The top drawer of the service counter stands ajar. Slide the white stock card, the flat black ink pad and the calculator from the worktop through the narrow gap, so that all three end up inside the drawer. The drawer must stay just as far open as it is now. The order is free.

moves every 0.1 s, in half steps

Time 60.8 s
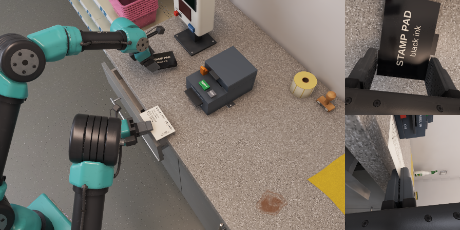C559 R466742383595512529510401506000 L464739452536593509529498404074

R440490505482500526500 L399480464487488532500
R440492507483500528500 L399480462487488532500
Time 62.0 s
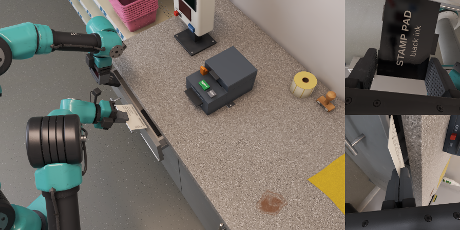C559 R443748395579559519551420532000 L417736435472594482553500415074

L518530512496498508500
hold
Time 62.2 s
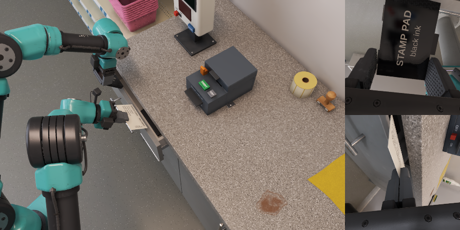C559 R443748395579559519551420532000 L418739436469593481553500415074

hold
L500500500
R502502502 L500502500
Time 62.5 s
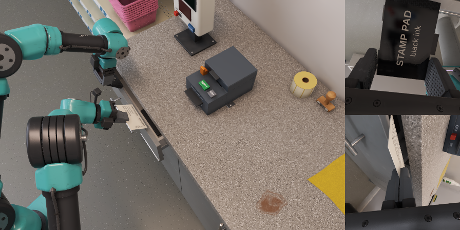C559 R443748395579558519551420532000 L418739436470593481553500415074

R510510506 L504506504
R520518512 L510512506
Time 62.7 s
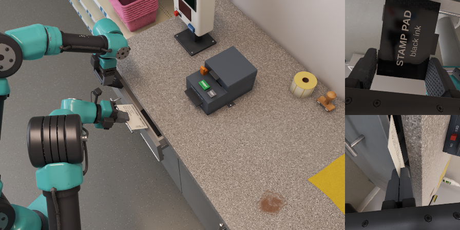C559 R444749395579558519551420532000 L418739436470593481553500415074

R530526517 L514518508
R534530521 L514522510
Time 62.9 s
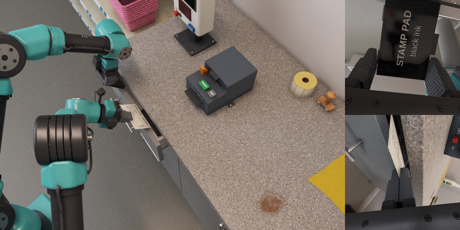C559 R447752397579558519551420532000 L420741437470593481553500415074

R532530519 L516528512
R522522516 L520530512
